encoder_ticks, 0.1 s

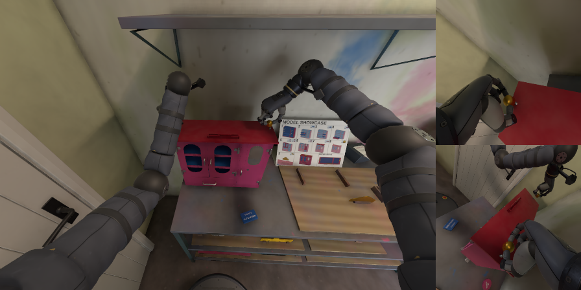R joints 89 30 -72 51 111 -92 -76, 642 -198 1220, 7 -5 -100, -15 99 -6, 11, tips 17 29 107, 18 64 108, 7 45 63, -10 43 56, -22 42 51. L joints 58 -3 -13 81 -25 -115 44, 655 197 1213, 0 1 -100, -68 -74 -1, 10, tips 17 -29 107, 18 -63 108, 7 -45 63, -10 -43 56, -22 -41 51. Torso joints 853. Base. Camera 134 2 1570, 73 2 -68, 3 -100 0
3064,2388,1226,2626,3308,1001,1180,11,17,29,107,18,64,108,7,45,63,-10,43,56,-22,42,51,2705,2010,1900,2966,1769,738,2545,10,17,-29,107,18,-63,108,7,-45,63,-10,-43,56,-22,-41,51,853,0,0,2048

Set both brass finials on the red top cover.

3066,2359,1231,2531,3320,976,1162,0,18,36,104,20,54,104,7,45,63,-10,43,56,-22,42,51,2704,2010,1900,2968,1769,736,2545,0,17,-35,104,19,-55,104,7,-45,63,-10,-43,56,-21,-41,51,853,0,0,2048
